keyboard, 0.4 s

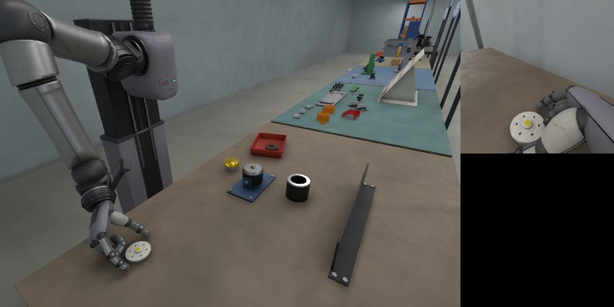R -198 381 339, 73 67 -13, -17 0 -98, 46, tips 13 -1 105, 13 79 105, 5 36 62, -9 34 55. Base. Camera 396, -1 46 89, 100 2 0

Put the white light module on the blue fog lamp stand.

> d1 x2 thumb 0 1 0 index 0 -4 0
